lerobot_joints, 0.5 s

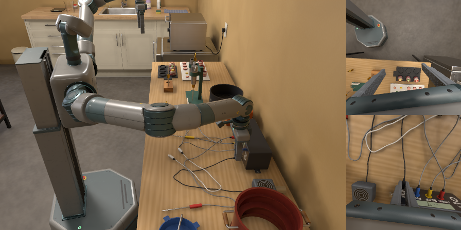R joints 112 50 -119 74 104 -77 31, 707 -474 54, 10 -2 -99, 20 98 1, 11. L joints -3 124 18 86 124 -104 7, 444 573 342, 0 0 -100, 0 100 0, 128. Torso joints 602. Base. Camera 230 -1222 814, 20 81 -55, 97 -23 1
{"right_j1.pos": 111.6, "right_j2.pos": 50.2, "right_j3.pos": -119.5, "right_j4.pos": 74.0, "right_j5.pos": 103.9, "right_j6.pos": -76.7, "right_j7.pos": 31.4, "right_grip.pos": 9, "left_j1.pos": -3.4, "left_j2.pos": 124.4, "left_j3.pos": 18.2, "left_j4.pos": 86.4, "left_j5.pos": 124.5, "left_j6.pos": -103.6, "left_j7.pos": 7.4, "left_grip.pos": 100, "t1.pos": 601.9, "forward.pos": 0.0, "left.pos": 0.0, "turn_left.pos": 0.0}

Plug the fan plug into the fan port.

{"right_j1.pos": 110.8, "right_j2.pos": 48.9, "right_j3.pos": -119.0, "right_j4.pos": 71.5, "right_j5.pos": 104.3, "right_j6.pos": -77.0, "right_j7.pos": 30.3, "right_grip.pos": 0, "left_j1.pos": -3.5, "left_j2.pos": 124.4, "left_j3.pos": 18.3, "left_j4.pos": 86.3, "left_j5.pos": 124.5, "left_j6.pos": -103.5, "left_j7.pos": 7.3, "left_grip.pos": 100, "t1.pos": 601.9, "forward.pos": -0.1, "left.pos": 0.0, "turn_left.pos": 0.0}
